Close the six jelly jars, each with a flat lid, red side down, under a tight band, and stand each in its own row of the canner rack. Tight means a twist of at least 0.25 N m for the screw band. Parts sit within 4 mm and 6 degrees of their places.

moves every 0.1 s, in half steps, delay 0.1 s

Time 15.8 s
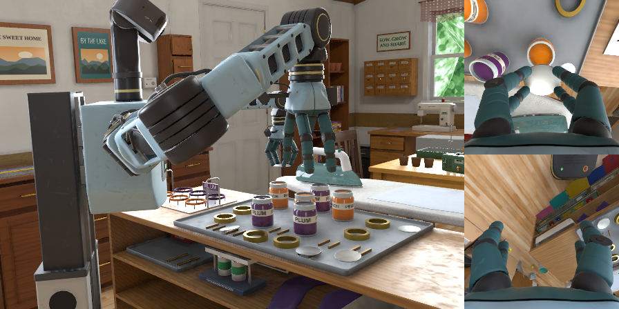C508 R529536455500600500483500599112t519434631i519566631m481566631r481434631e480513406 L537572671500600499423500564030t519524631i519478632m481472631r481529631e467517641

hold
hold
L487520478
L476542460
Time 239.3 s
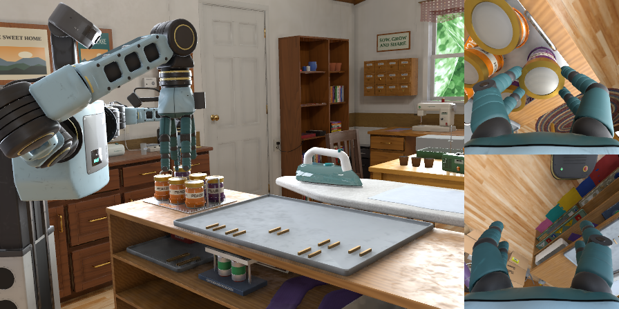C508 R471536473500600500500500600112t519434631i519566631m481566631r481434631e415513431 L441584735500600500497500600055t520535630i519464631m481465631r481536631e385526682

L498524499
hold
L497504497
hold
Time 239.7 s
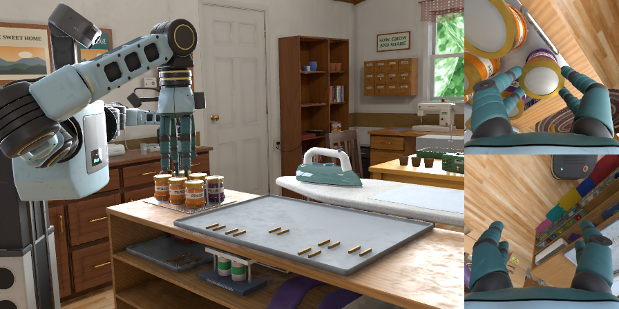C508 R471536473500600500500500600112t519434631i519566631m481566631r481434631e415513431 L441589735500600500497500600055t520535630i519464631m481465631r481536631e386527682

hold
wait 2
L498500499t499486498i500523496m500522496r500478496
Lt500499500i500501500m500500501r500501500
Lt500502500i500498500m500498500r500502500
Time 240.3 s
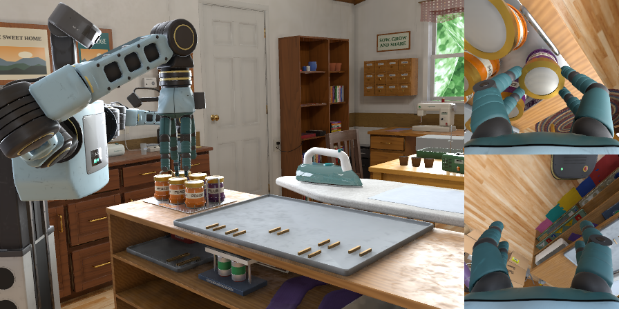C508 R471536473500600500500500600112t519434631i519566631m481566631r481434631e415513431 L441589735500600500497500600055t520535630i519464631m481465631r481536631e386527682

Lt500504500i500496500m500496500r500504500
hold
hold
hold
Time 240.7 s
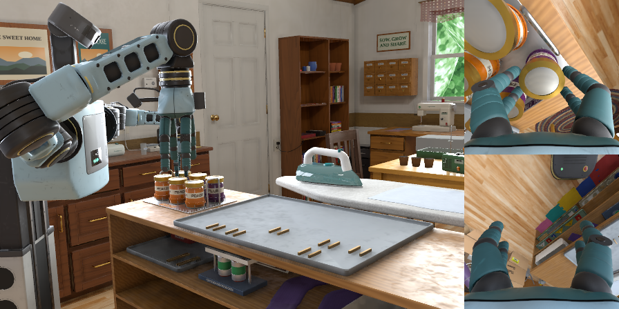C508 R471536473500600500500500600112t519434631i519566631m481566631r481434631e415513431 L441589735500600500497500600063t520539630i519460631m481461631r481540631e386527682

Li500501500m500499500
L500486498t499501501i500501500
L500464498
L497430497
L496394493
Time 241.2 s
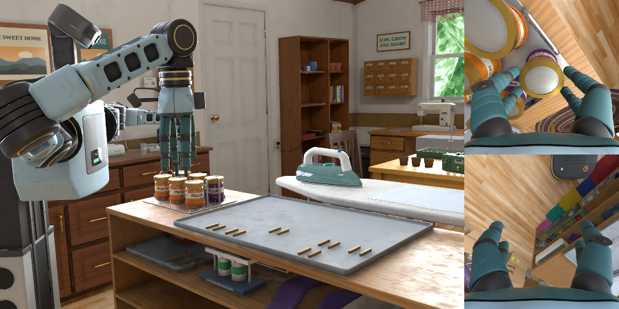C508 R471536473500600500500500600112t519434631i519566631m481566631r481434631e415513431 L441587735500600500497500600064t519540631i519460631m481460631r481540631e386526682

L491372478
L484366457
L475386436e459498491
L468420423
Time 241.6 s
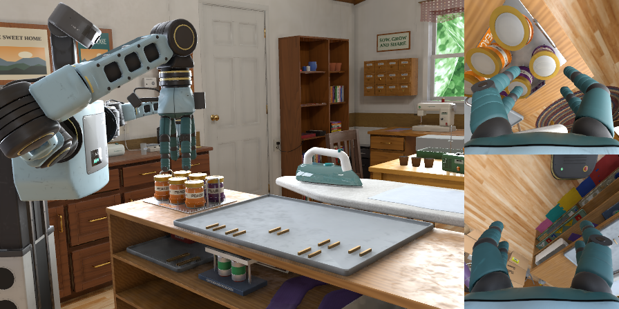C508 R471536473500600500500500600112t519434631i519566631m481566631r481434631e415513431 L440569732501600500497500600064t519541631i519460631m481460631r481540631e383525681

L472456431
L481482453
L491494478
hold
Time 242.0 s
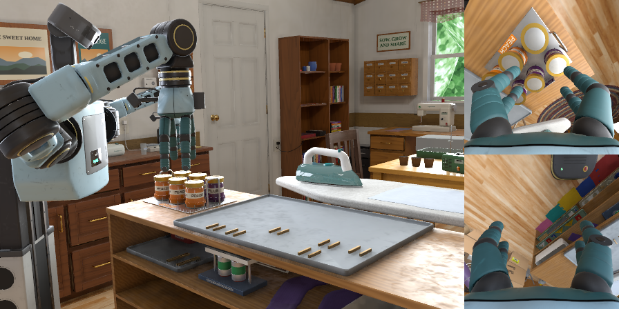C508 R471536472500600500500500600112t519434631i519566631m481566631r481434631e415513431 L436559721501600501497499600064t519541631i519460631m481460631r481540631e375525679

hold
hold
hold
hold
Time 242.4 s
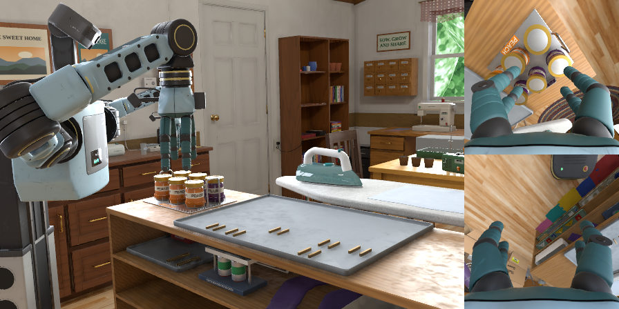C508 R471536473500600500500500600112t519434631i519566631m481566631r481434631e415513431 L435559721500600500497500600064t519541631i519460631m481460631r481540631e375525679

L497496497
hold
hold
hold
hold
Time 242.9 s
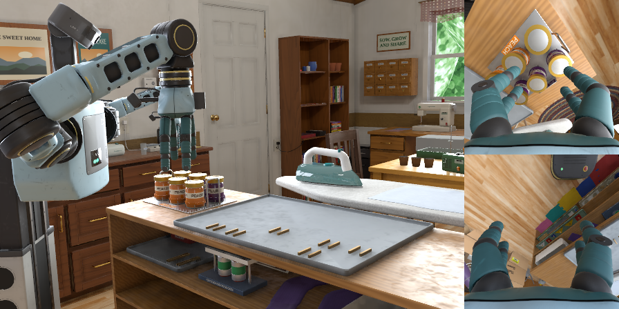C508 R471536473500600500500500600112t519434631i519566631m481566631r481434631e415513431 L435558721500600500497500600064t519541631i519460631m481460631r481540631e375525679

hold
hold
hold
hold
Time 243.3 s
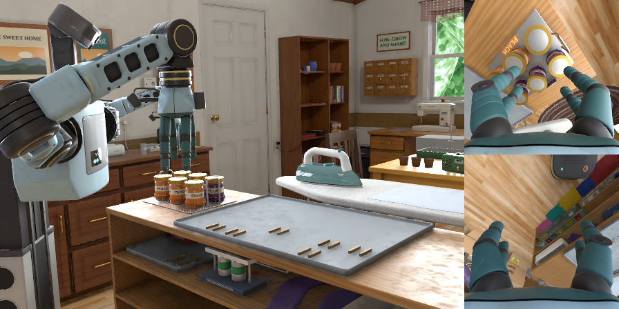C508 R471536473500600500500500600112t519434631i519566631m481566631r481434631e415513431 L435558720500600500497500600064t519541631i519460631m481460631r481540631e375525679

hold
hold
hold
hold
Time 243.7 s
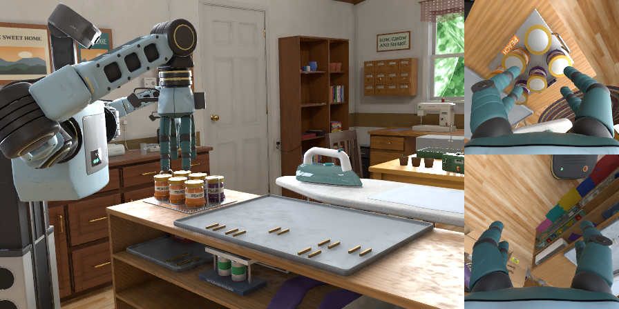C508 R471536473500600500500500600112t519434631i519566631m481566631r481434631e415513431 L435558720500600500497500600064t519541631i519460631m481460631r481540631e375525679

done
